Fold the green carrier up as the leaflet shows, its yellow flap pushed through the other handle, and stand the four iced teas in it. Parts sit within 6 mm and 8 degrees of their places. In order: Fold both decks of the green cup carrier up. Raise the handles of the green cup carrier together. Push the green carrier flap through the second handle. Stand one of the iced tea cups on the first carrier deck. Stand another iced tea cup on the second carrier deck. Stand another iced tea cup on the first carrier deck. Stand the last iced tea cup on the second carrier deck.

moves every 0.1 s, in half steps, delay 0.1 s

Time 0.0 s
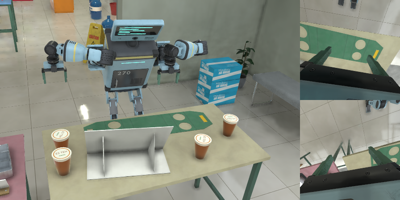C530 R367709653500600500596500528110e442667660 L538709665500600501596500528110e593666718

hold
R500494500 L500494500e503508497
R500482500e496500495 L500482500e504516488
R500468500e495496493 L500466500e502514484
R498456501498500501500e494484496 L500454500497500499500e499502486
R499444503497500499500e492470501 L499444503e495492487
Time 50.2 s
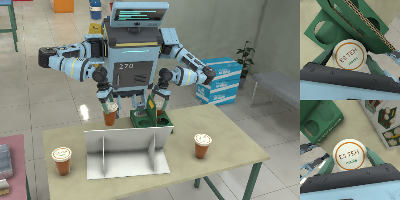C530 R459726612525597495479500402089e372659626 L524742650481597482430500571099e605701689

R585490567 L523434476500488500500
R585490567e594482456 L542448453500484500500
R587488567e605478460 L560472433500484500500
R584490566e608482468 L570490423500484500500
R580490561e600486475 L571494420500484500500
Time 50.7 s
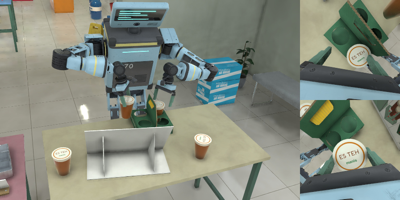C530 R482724631525597495480500402089e398655615 L534731639484597480421500562110e608693689

R568492553e590492483 L570498421500484500500
R551492542e570492492 L568498421500484500500
R533494530 L570500421499484498500
R522494517 L570500421497484499500
R509496507 L570498421497484499500
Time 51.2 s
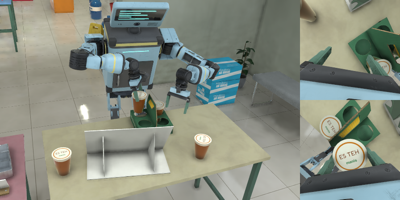C530 R497723643525597495479500402089e415653612 L553731617487597478413499549110e608691688

L568498421497484499500
L570498421500484500500
L570500423500484500500
L569498423499486498500
L562500428497486499500
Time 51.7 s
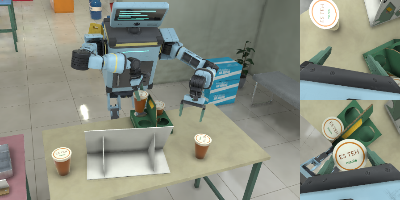C530 R497723643525597495479500402089e416654612 L573730596490597477407499536110e603688680

L551498439497488499500
L542500453499490498500
L528498467499494498500
L516500481499496498500
L507500491
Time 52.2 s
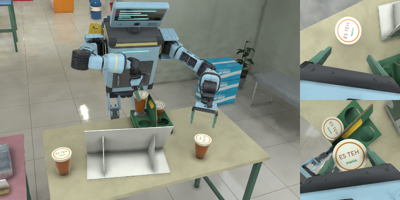C530 R497723643525597495480500402089e416654612 L584730583492597476404499528110e598686673

hold
hold
hold
R500506500
R500518500
R500534500
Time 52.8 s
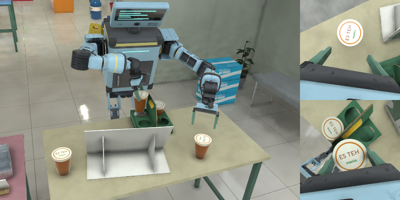C530 R497724643525597495480500402089e416655612 L585730583493597475404500527110e597686672

R499542498
R500548500
R500546500
R503546501e512526497
R505542502e514522499
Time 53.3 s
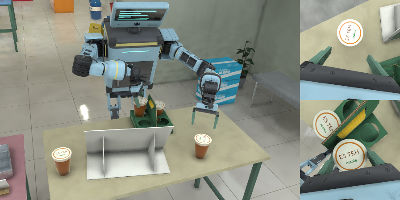C530 R497735643525597495480500402089e417662611 L585730583493597475404500527110e597686672

R505534502
R503526501
R501518502
R500512500500500500510
hold
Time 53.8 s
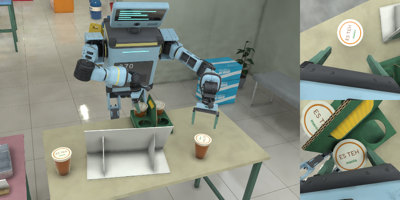C530 R498744643525597495480500402089e420668611 L585730583493597475404500527110e598686672

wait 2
R500500500
hold
R500498500
R500484500500502500500
R497466497500506500511
